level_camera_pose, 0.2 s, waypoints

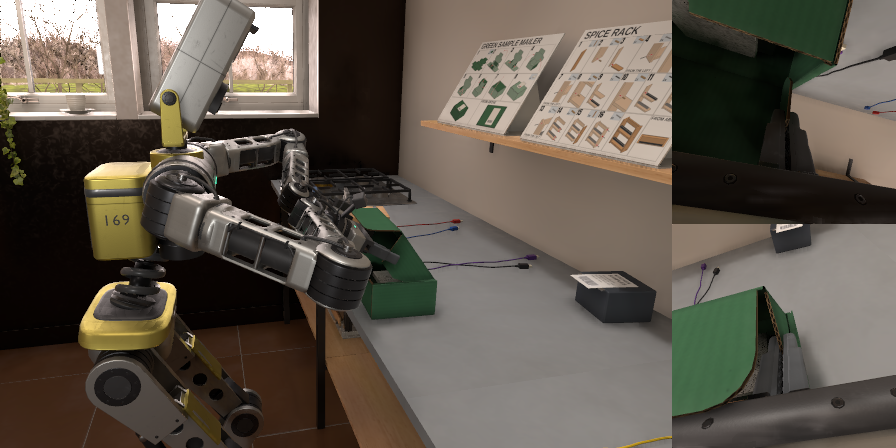R 123 371 1021, 87 47 17, 18 3 -98, 2. L 82 374 1204, 86 47 22, -27 4 96, 2. Base. Camera 511, 0 28 96, 100 -1 0
R531593505587547517518503402002 L520593551586547522473504596002 B500500500

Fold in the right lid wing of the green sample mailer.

R530595505588544518518503402000 L520595551587544522473504596000
